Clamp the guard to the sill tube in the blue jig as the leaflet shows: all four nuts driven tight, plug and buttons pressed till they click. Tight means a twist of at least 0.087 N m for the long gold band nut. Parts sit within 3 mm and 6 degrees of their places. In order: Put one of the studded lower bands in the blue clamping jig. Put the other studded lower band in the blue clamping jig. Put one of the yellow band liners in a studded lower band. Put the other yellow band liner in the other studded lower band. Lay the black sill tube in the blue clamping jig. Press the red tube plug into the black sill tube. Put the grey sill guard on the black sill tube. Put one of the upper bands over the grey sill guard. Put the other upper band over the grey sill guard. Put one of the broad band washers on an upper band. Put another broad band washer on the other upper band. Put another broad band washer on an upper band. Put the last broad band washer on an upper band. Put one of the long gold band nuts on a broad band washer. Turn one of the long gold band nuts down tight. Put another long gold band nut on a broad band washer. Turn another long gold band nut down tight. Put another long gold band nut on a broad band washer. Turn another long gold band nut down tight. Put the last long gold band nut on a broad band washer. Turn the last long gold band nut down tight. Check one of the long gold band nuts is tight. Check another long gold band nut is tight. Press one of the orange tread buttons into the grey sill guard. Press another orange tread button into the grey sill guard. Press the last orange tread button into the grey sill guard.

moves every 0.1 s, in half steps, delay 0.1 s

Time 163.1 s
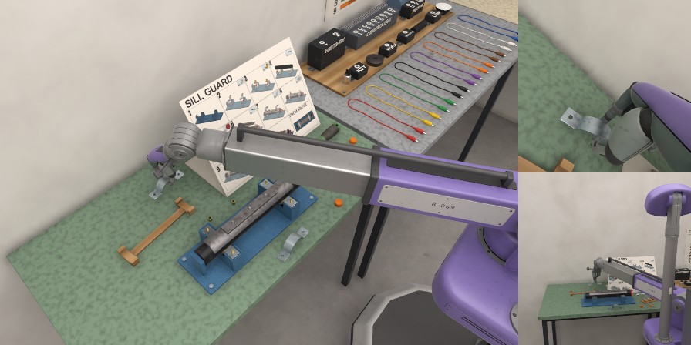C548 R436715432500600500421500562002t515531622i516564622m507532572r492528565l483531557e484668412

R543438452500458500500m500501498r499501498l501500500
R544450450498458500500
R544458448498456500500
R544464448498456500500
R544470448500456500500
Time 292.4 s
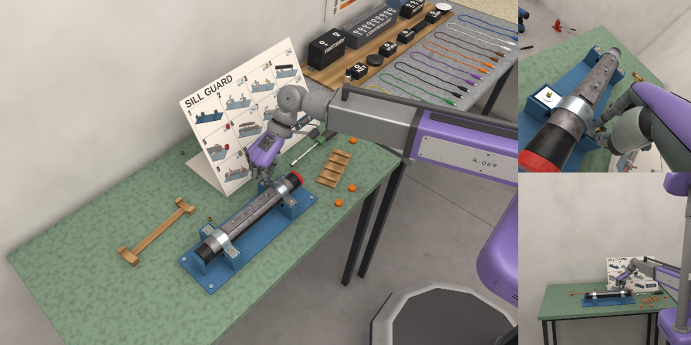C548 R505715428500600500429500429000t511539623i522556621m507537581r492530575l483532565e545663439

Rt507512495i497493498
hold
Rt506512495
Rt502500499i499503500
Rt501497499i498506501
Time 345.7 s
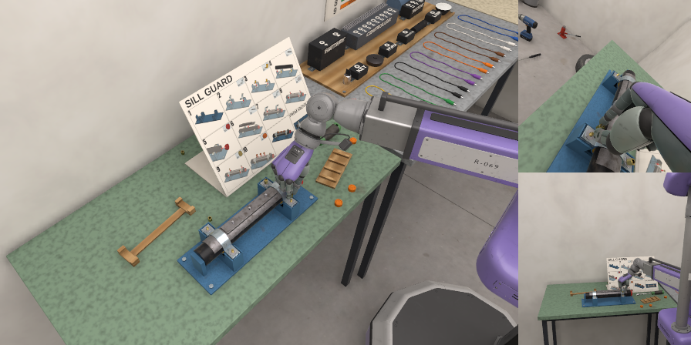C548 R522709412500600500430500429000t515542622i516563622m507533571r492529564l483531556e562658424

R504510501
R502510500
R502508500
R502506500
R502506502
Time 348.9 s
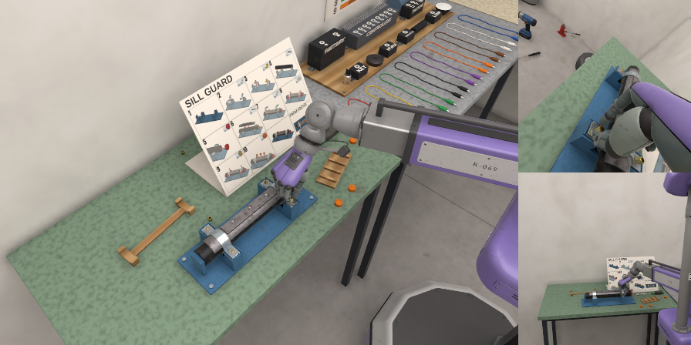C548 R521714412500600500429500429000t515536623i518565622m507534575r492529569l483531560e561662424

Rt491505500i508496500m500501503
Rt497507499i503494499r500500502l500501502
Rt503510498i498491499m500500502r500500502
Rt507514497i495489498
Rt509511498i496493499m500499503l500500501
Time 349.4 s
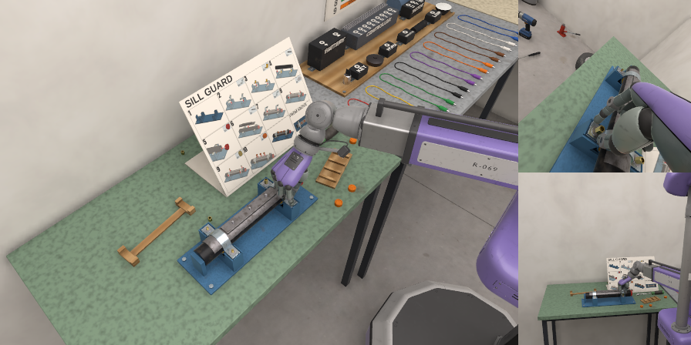C548 R521714412500600500429500429000t507539623i525559621m506536577r492530572l482531563e561662424

Rr500500501
Rt507511497i498496499
Rt507512496l500500501
R504498501t507512495i497495498
Ri497494498
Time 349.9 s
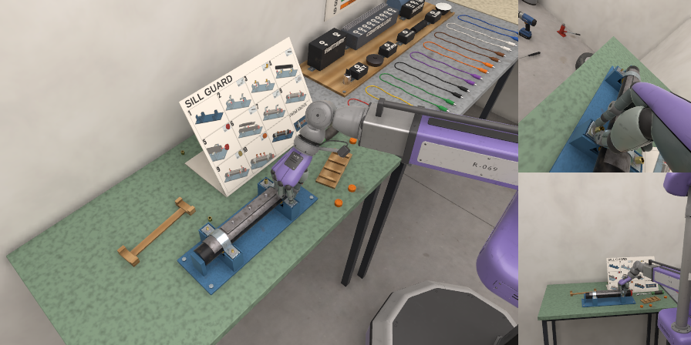C548 R521714412500600500429500429000t511539624i521557622m506536578r492530573l482531564e561662424

Rt507512495r500501501
Rt506512495i498492497m500500502
hold
Rt502501499i498501500
Rt501498499i499504500
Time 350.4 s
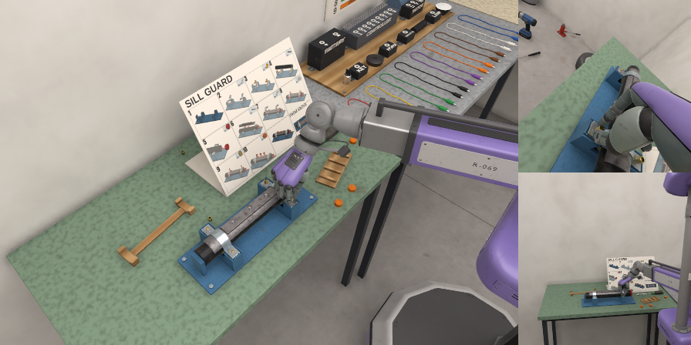C548 R522714412500600500429500429000t516540623i516560622m507535579r492531574l482531564e562663424

Rt501497499i499505500
Rt499497500i500504500m500500501
Rt495499500i505502500
Rt491502500i509499500
Rt489505500i510496500
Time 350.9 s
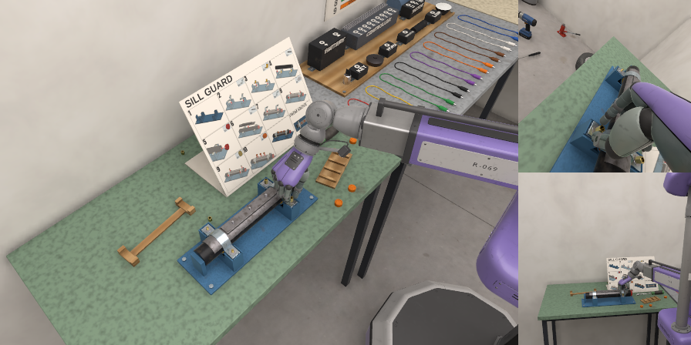C548 R522714412500600500429500429000t515536623i517565622m507535581r492531574l482531564e562662424

Rt494506500i506495500
Rt500509499i500493499
Rt506513497i496490498
Rt508515496i496489497
Rt508511497i497495499
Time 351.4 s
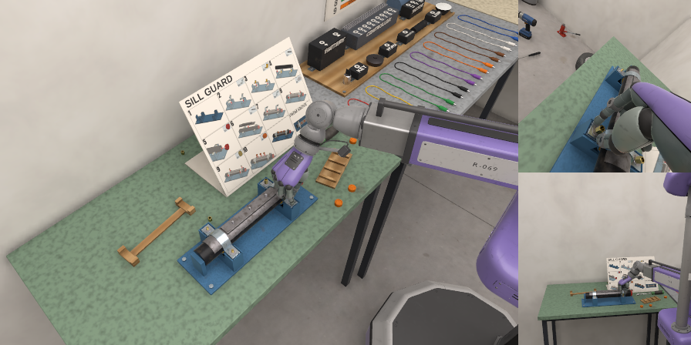C548 R522714412500600500429500429000t508539624i524557621m506537581r492531574l482531564e562662424

hold
Ri497496499
Rt505511496
Ri497494498
Rt505512495
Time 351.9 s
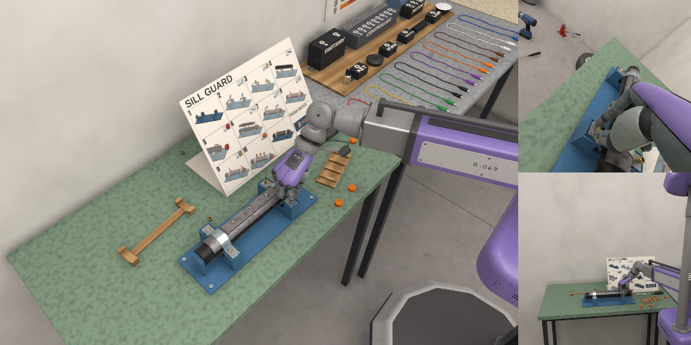C548 R522714412500600500429500429000t514539624i521557622m506537581r492531574l482531564e562662424

Ri497493498
Rt504512495
hold
Rt498498500i499504501
Rt498495500i499507501
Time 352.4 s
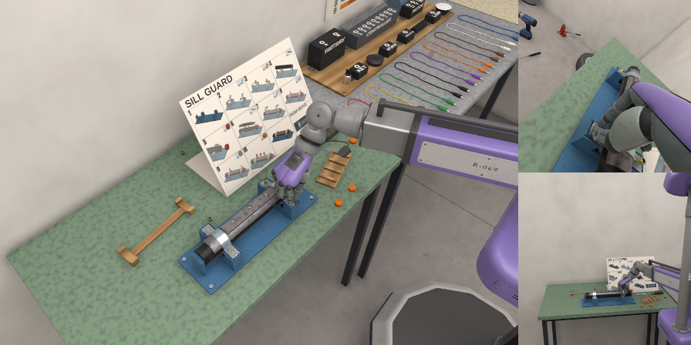C548 R522714412500600500429500429000t520541623i516558621m507536581r492531574l482531564e562662424

Rt497495500i499507501
Rt494497500i503504500
Rt490500500i507500500
Rt489503499i510497499
Rt492506499i508495499
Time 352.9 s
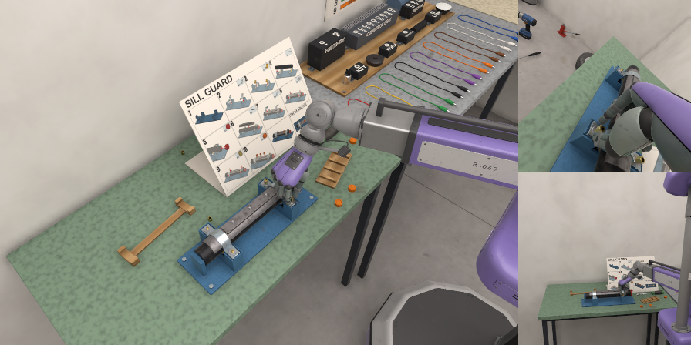C548 R522714412500600500429500429000t513536623i519565622m507535581r492531574l482531564e562662424

Rt498507499i503494499
Rt504511499i498491499
Rt507514497i495490498
Rt508511498i496493499
hold
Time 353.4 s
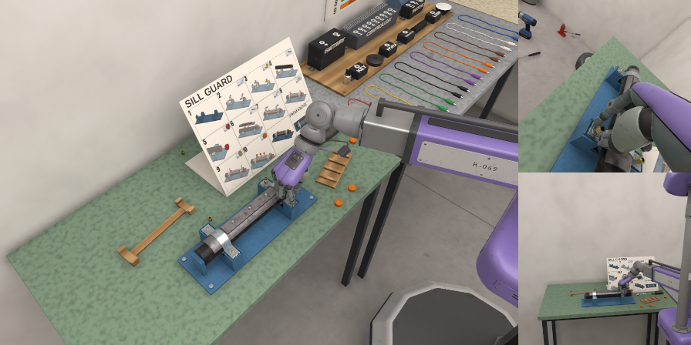C548 R522714412500600500429500429000t510539624i524555621m506537581r492531574l482531564e562662424

Rt506511497i498496499
Rt505511496
Rt505512495i497495498
Rt505512495
Rt505512495i497494498
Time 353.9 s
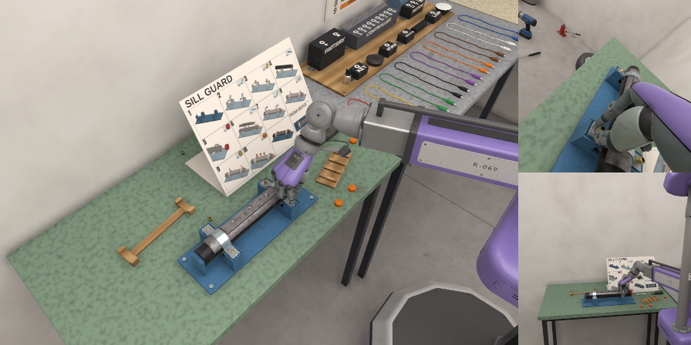C548 R522714412500600500429500429000t514539624i521557622m506537581r492531574l482531564e562662424

hold
Rt503512495
Rt499500499i498503500
Rt499496499i499505500
Rt499495499i499506500
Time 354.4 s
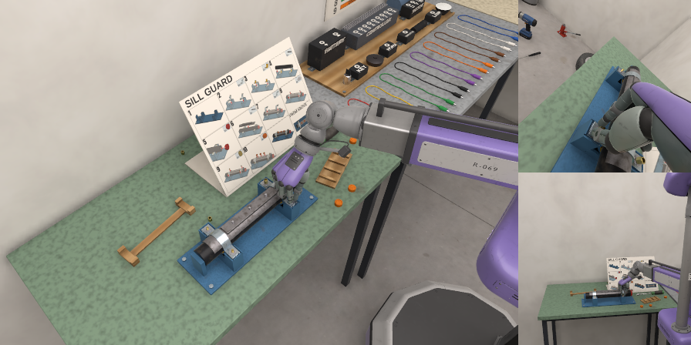C548 R522714412500600500429500429000t519541623i517559622m507536581r492531574l482531564e562662424

Rt496496500i501504500
Rt492499500i505502500
Rt489503500i509498500
Rt490505500i510496500
Rt495506500i505494500
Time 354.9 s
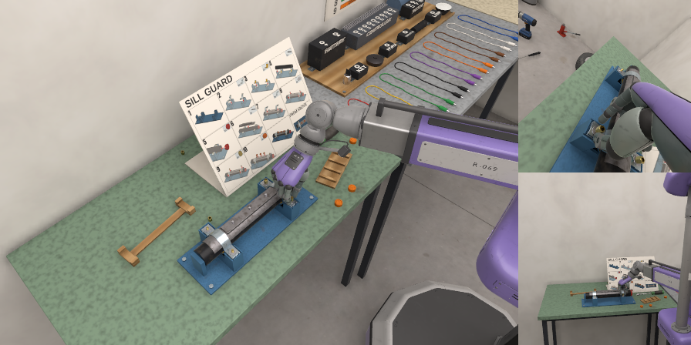C548 R522714412500600500429500429000t511537622i521565622m507535581r492531574l482531564e562662424

Rt502509499i500492499
Rt507514497i496490498
Rt508515497i496490498
Rt507511498i497495499
Rt506510497i497496499
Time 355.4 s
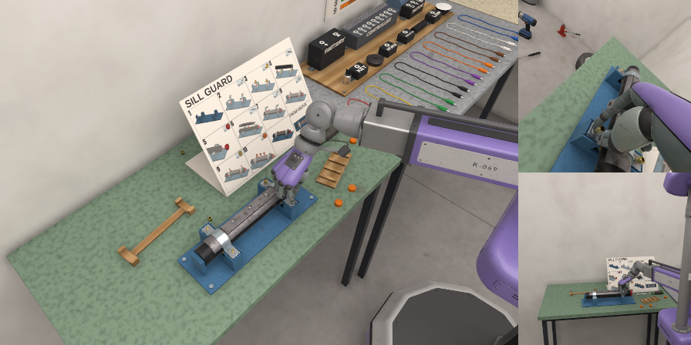C548 R522714412500600500429500429000t510539624i524555621m506537581r492531574l482531564e562662424

Rt506511496
Rt506512495i497496498
hold
Rt505512495i497494498
Rt505512495
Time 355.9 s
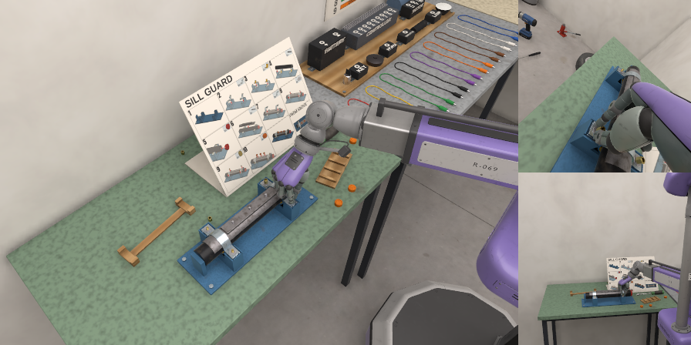C548 R522714412500600500429500429000t515539624i520557621m507536581r492531574l482531564e562662424

hold
hold
Rt498498499i498504500
Rt498495500i498507501
Rt497495500i499506500
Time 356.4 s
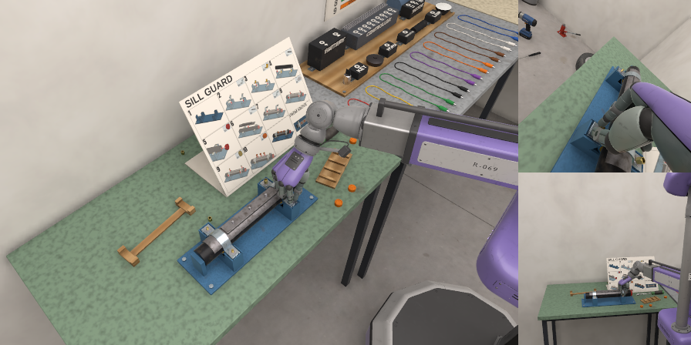C548 R522714412500600500429500429000t519540623i516560622m507535581r492531574l482531564e562662424

Rt494497500i504503500
Rt490501500i508499500
Rt489504500i510497500
Rt492506500i507495500
Rt499508499i502493499
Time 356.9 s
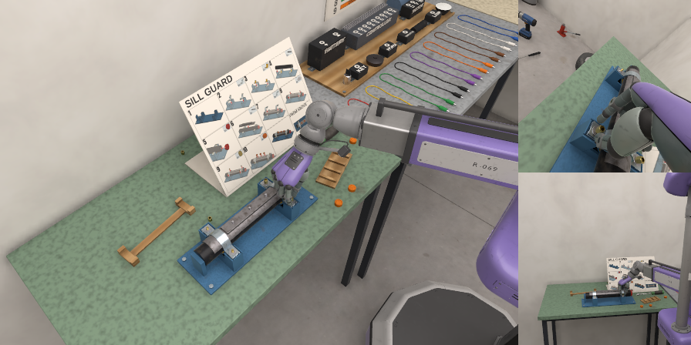C548 R522714412500600500429500429000t509537623i523564622m506536581r492531574l482531564e562662424

Rt505512497i497491498
Rt508515496i496489497
Rt508511498i497494499
Rt506510498i497496499
Rt506511497
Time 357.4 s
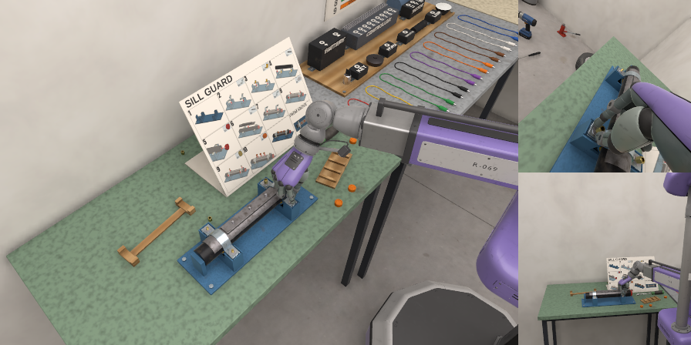C548 R522714412500600500429500429000t511539624i523555621m506537581r492531574l482531564e562662424

Rt506511496i497495499
Rt505512495i497495498
Rt505512495
Rt505512495i497493498
hold
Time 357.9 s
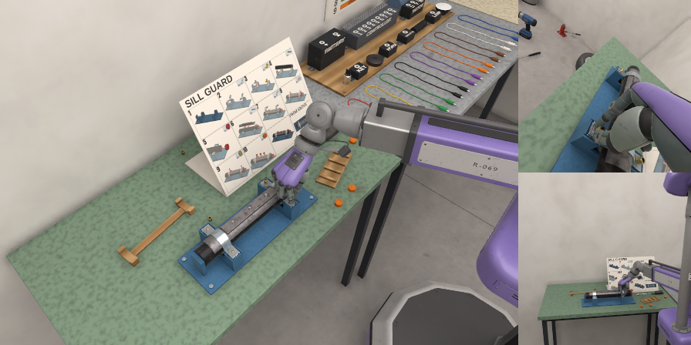C548 R522714412500600500429500429000t515539624i519558622m506536581r492531574l482531564e562662424

Rt503512495
Rt499499499i499503500
Rt498496499i499506500
Rt498495499i499507500
Rt495497500i502504500
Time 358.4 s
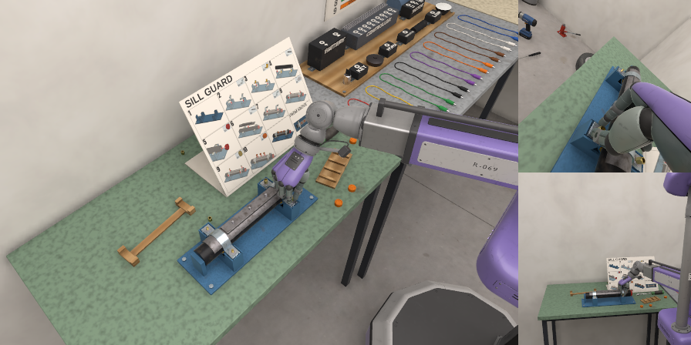C548 R522714412500600500429500429000t519539623i516561622m507535581r492531574l482531564e562662424

Rt492500500i507501500
Rt489503500i510497500
Rt490505500i509495500
Rt496507500i504494500
Rt503510499i498492499
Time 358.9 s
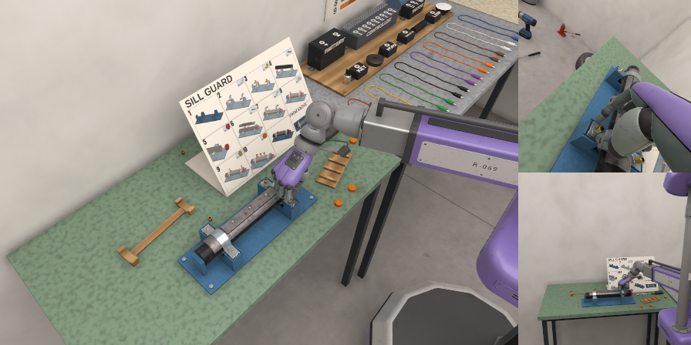C548 R522714412500600500429500429000t507537623i525563622m506536581r492531574l482531564e562662424

Rt507514497i495490498
Rt509512497
Ri497496499
hold
Rt506511496
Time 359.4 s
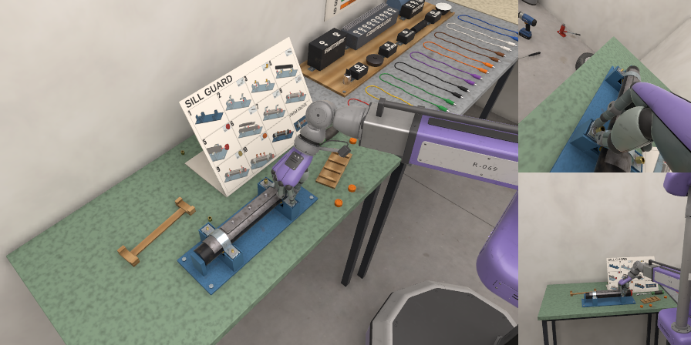C548 R522714412500600500429500429000t511539624i522556621m506537581r492531574l482531564e562662424

Ri498495498
Rt506512495i497495498
Rt506512495i497494498
hold
Rt504512495i499492498
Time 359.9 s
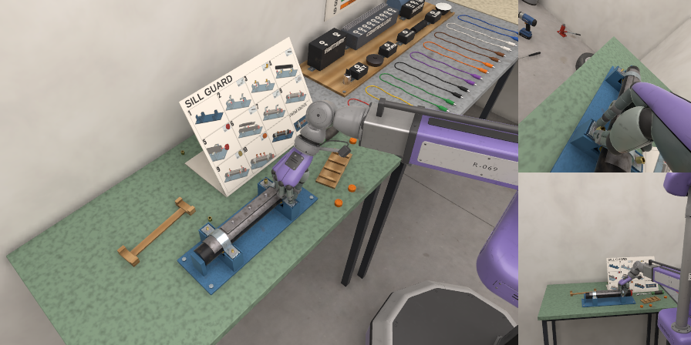C548 R522714412500600500429500429000t515540623i519558622m507536581r492531574l482531564e562662424

Rt500500499i498502500
Rt499497499i498505500
Rt499495499i499507500
Rt497497500i500505500
Rt494499500i505502499
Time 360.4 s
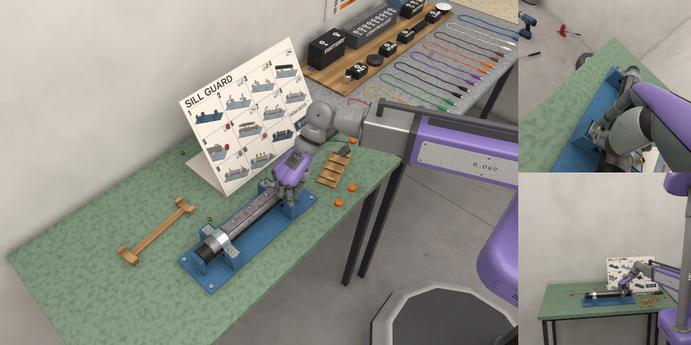C548 R522714412500600500429500429000t518538622i516563622m507535581r492531574l482531564e562662424

Rt490502500i509498499
Rt489505500i510496500
Rt493506500i506495500
Rt500508499i500493499
Rt506513498i496490498
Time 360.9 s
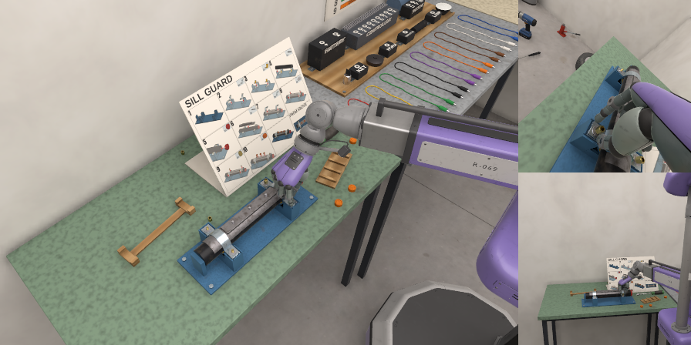C548 R522714412500600500429500429000t506537623i526562622m506536581r492531574l482531564e562662424

Rt508515497i495489498
Rt508511498i497495499
Rt507511497
Ri498496499
Rt506512495
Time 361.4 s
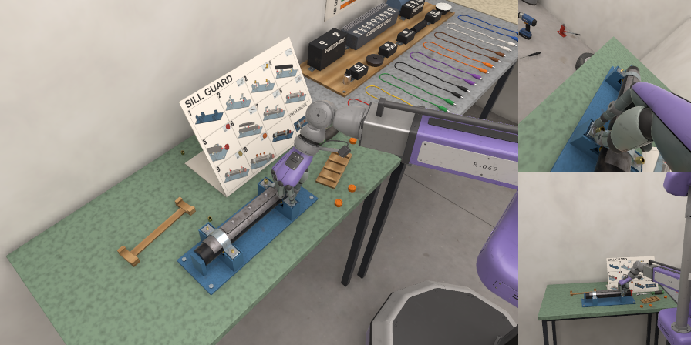C548 R522714412500600500429500429000t511539624i522556621m506537581r492531574l482531564e562662424

Rt506512495i497495498
Rt506512495i497494498
Ri497493498
Rt504512495
Rt503512495
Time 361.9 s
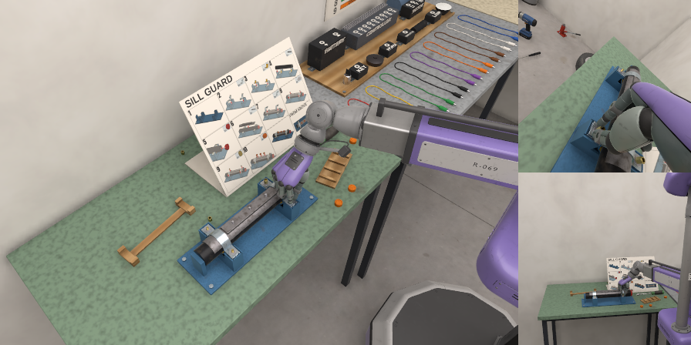C548 R522714412500600500429500429000t517540623i518559622m506536581r492531574l482531564e562662424

R500498502t499499499i499504500
Rt499495499i499507500
Rt498495499i499507500
Rt495497500i503504500
Rt490501500i507500499
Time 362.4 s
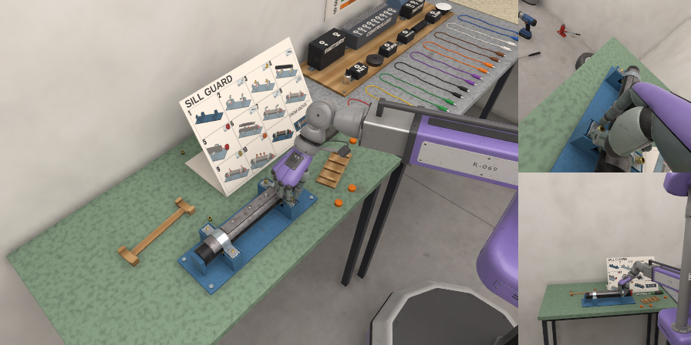C548 R522714412500600500429500429000t518537622i516564622m507535581r492531574l482531564e562662424

Rt488504500i510497500
Rt491506500i507495500
Rt498507500i503494500
Rt504511498i498491498
Rt508515497i496489498
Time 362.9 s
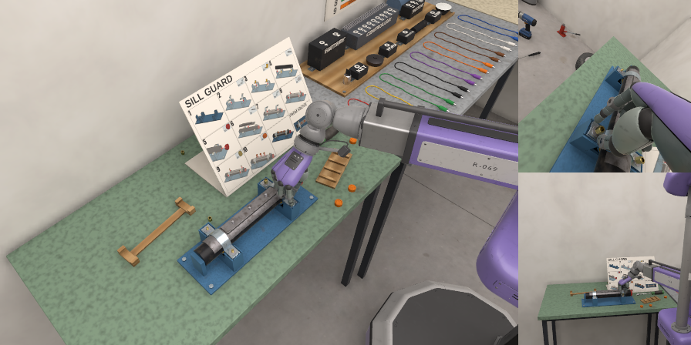C548 R521714412500600500429500429000t506537624i526561622m506537581r492531574l482531564e562662424

Rt509512497i496493498
hold
hold
Rt506511496i497496499
Rt506512495i497495498
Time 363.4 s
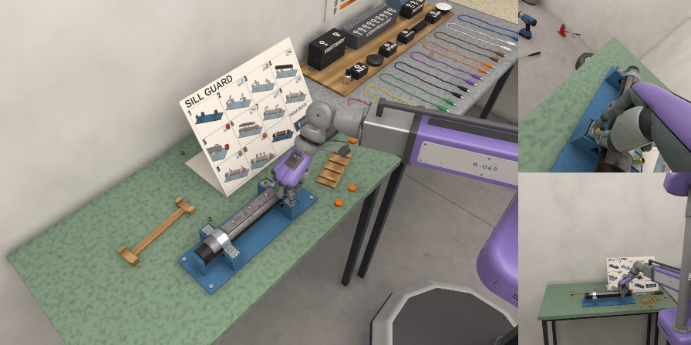C548 R522714412500600500429500429000t512539624i522556621m506537581r492531574l482531564e562662424

Rt506512495i497495498
Rt506513495i498493498
hold
Ri499492498
Rt499500499i498503500
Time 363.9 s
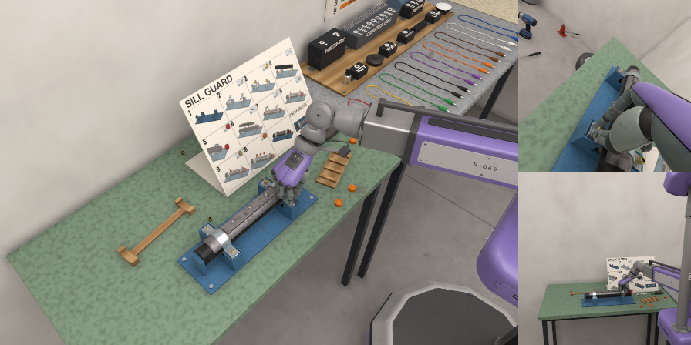C548 R522714412500600500429500429000t517540623i518558622m507536581r492531574l482531564e562662424

Rt499497499i498506500
Rt499496499i499507500
Rt497497499i501505500
Rt493499500i506502500
Rt489503500i509498500
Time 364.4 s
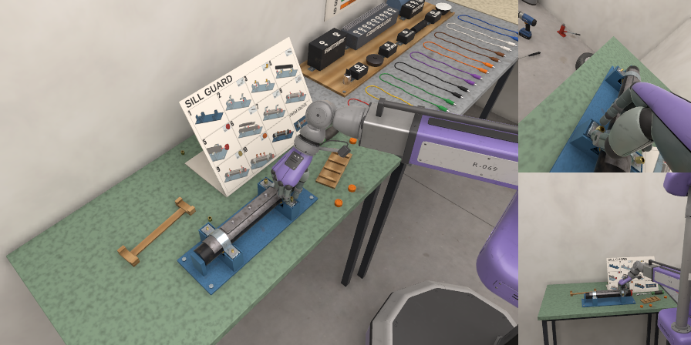C548 R521714412500600500429500429000t517536622i516565622m507536581r492531574l482531564e562662424

Rt489505500i509495500
Rt495507500i505494500
Rt502509499i500492499
Rt507513497i496490498
Rt508515497i496490498
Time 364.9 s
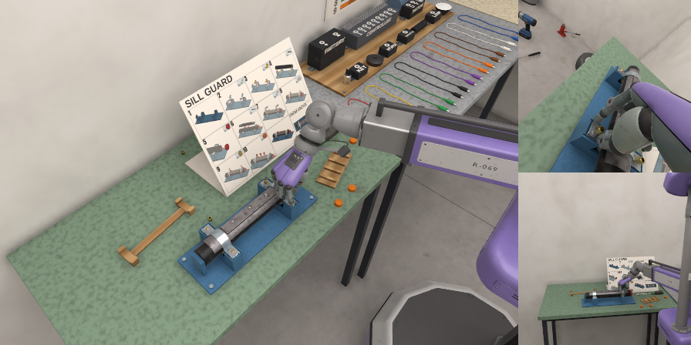C548 R521714412500600500429500429000t507538624i526559622m506537581r492531574l482531564e562662424

Rt507511497i497495499
Rt507511497
Ri497496499
Rt507512496
Rt507512495i497495498
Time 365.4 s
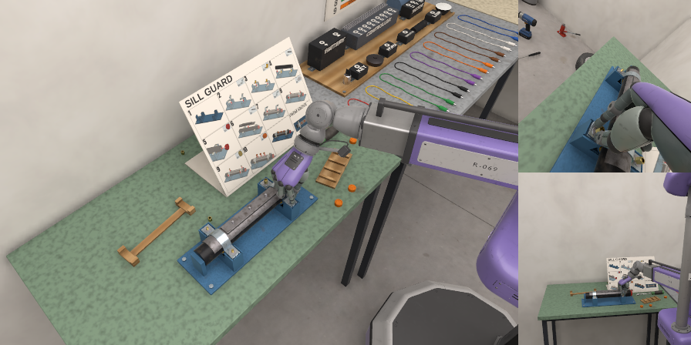C548 R522714412500600500429500429000t512539624i522556621m506537581r492531574l482531564e562662424

Ri497494498
Rt505513495
Rt504512495
hold
Rt499498499i499504500
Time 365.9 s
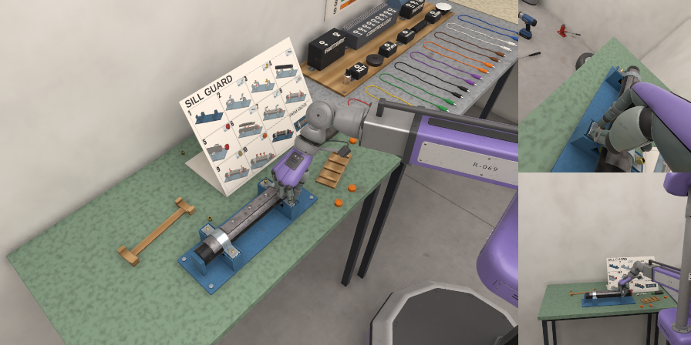C548 R522714412500600500429500429000t518540623i517559622m507536581r492531574l482531564e562662424

Rt498495499i498507500
Rt497495499i499507500
Rt493498500i503504500
Rt490501500i508499500
Rt489504500i510496500
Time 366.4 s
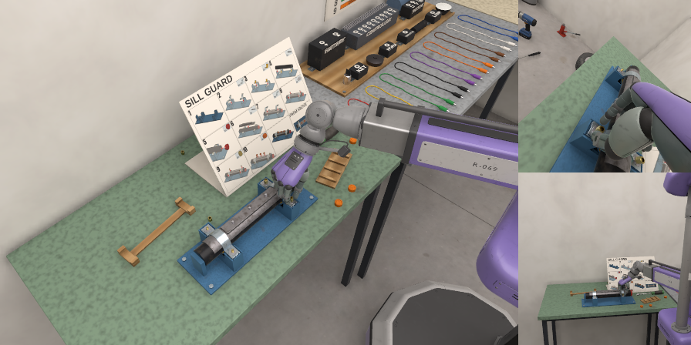C548 R521714412500600500429500429000t514536622i518565622m507535581r492531574l482531564e562662424

Rt492506500i507495500
Rt499508500i502493500
Rt505512498i497491498
Rt508515497i495489498
Rt508512497i496494498
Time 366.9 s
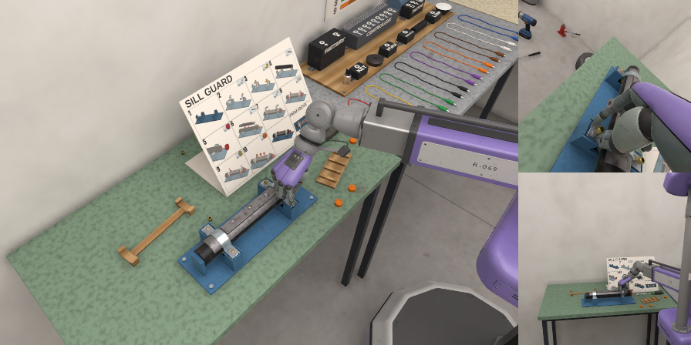C548 R521714412500600500429500429000t508538624i525557622m506537582r492531574l482531564e562662424

Rt507511497
Ri498496499
Rt507512496
Rt507512495i498495498
Ri497495498
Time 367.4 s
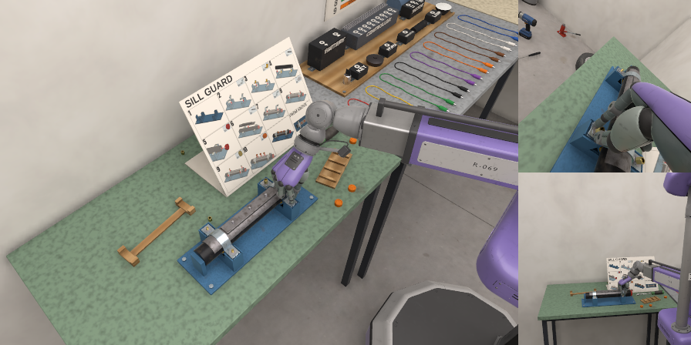C548 R522714412500600500429500429000t512539624i521556621m506537581r492531574l482531564e562662424

Rt505512495i497493498
Rt504512495
Rt503512495
Rt499500499i499503500
Rt499496499i499507500
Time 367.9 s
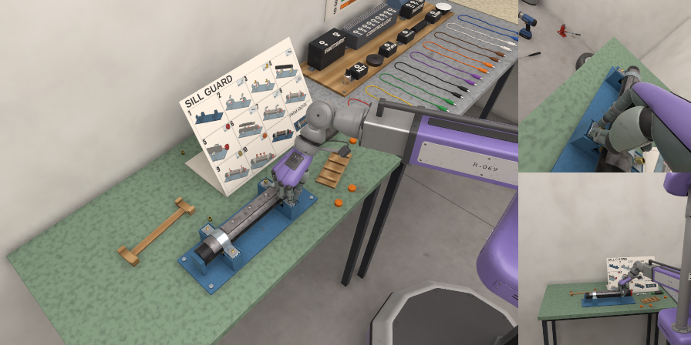C548 R522714412500600500429500429000t519540623i517558622m507536581r492531574l482531564e562662424

Rt498496499
Rt495497500i501505500
Rt491500500i506501499
Rt489503500i510497499
Rt490505500i509495499
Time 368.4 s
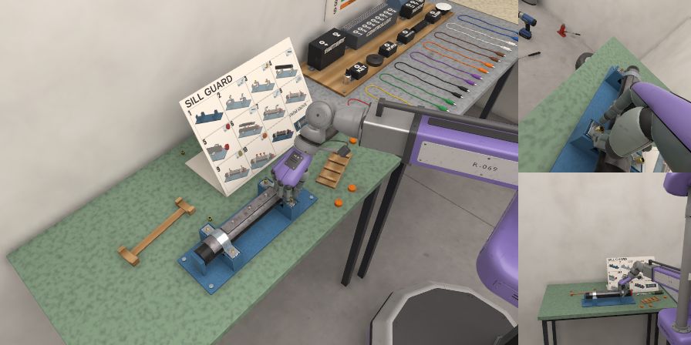C548 R521714412500600500429500429000t514536623i518565623m507535581r492531574l482531564e562662424

Rt496507500i504494500
Rt503510499i498492499
Rt507514497i495490498
Rt509513497
Rt507511497i497496499
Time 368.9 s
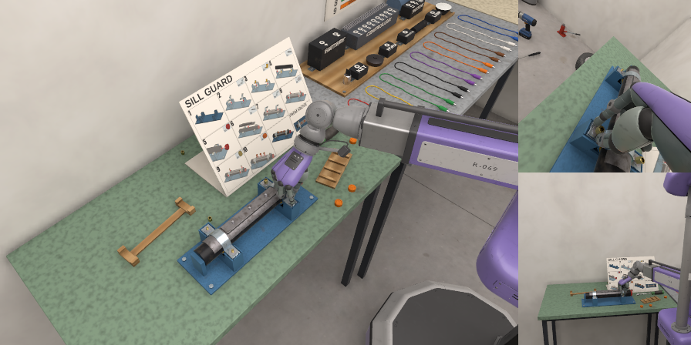C548 R521714412500600500429500429000t510539624i523556621m506537582r492531574l482531564e562662424

hold
Rt506512496
Rt507512495i498495498
Ri497494498
Rt507513495
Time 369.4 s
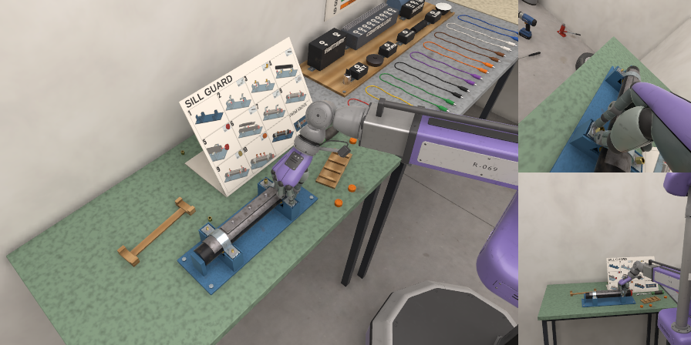C548 R522714412500600500429500429000t512539624i521557622m506537581r492531574l482531564e562662424

Ri498492498
hold
Rt500501499i498502500
Rt499498499i498505500
Rt500496499i499507500
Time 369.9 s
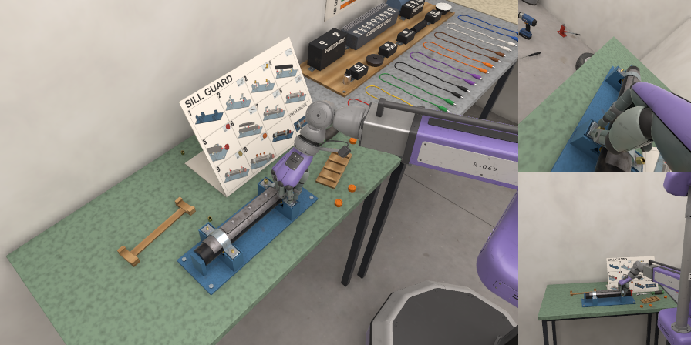C548 R522714412500600500429500429000t518540624i517559622m507536581r492531574l482531564e562662424

Rt498497499i501505500
Rt494499500i505502500
Rt490502500i509498499
Rt489505500i510496500
Rt493506500i506495500
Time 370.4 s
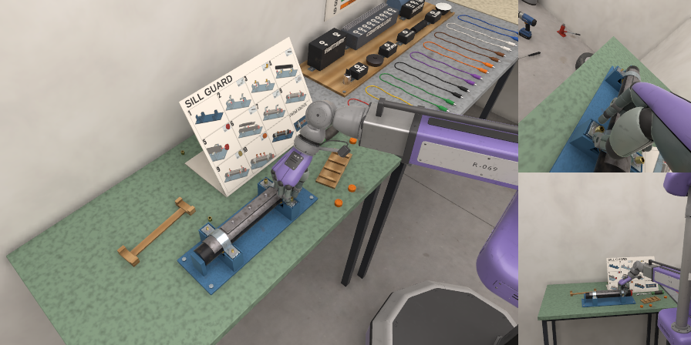C548 R521714412500600500429500429000t512536623i521565622m507535581r492531574l482531564e562662424

Rt500509499i500493499
Rt506513498i496490498
Rt508515496i495489497
Rt508511497i497495498
Ri498496499
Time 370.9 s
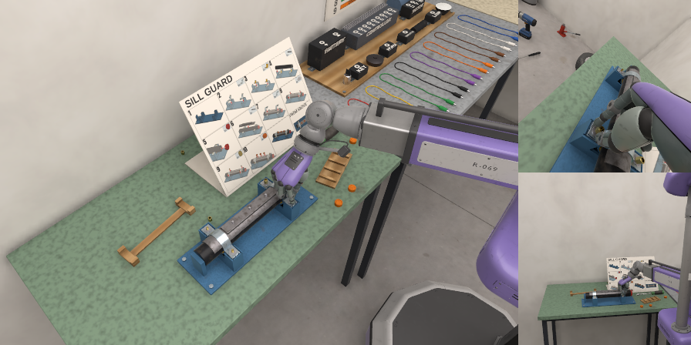C548 R521714412500600500429500429000t510539624i523555621m506537581r492531574l482531564e562662424

Rt507511496i498496498
Ri497495499
Rt506512495i497494498
Rt506512495i497493498
hold
